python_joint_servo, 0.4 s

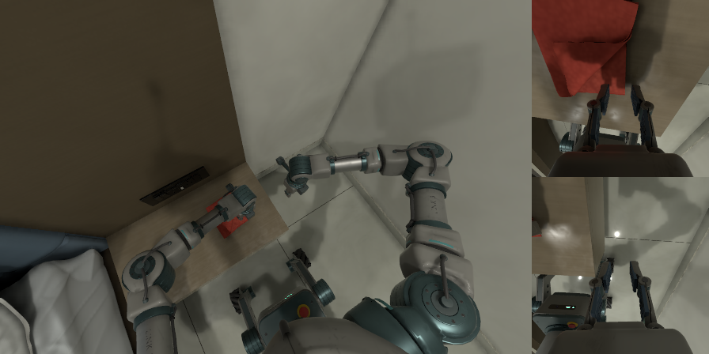R joints 98 56 -94 115 71 -77 54, 493 -246 490, -1 0 -100, 13 -99 0, 30. L joints 96 4 -102 78 70 -77 85, 524 -41 410, -1 9 -100, 11 -99 -9, 36. Torso joints 49. Base. Camera 336 -31 1284, 31 -18 -93, -51 -86 0
right.servo_j([1.714, 0.979, -1.632, 2.012, 1.245, -1.348, 0.950])
right.gripper.move(0.030)
left.servo_j([1.683, 0.077, -1.786, 1.358, 1.226, -1.351, 1.486])
left.gripper.move(0.036)
torso.move(0.049)
base.move(0.000, 0.000, 0.000)

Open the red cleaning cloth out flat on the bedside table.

left.servo_j([1.669, 0.074, -1.793, 1.351, 1.214, -1.341, 1.487])
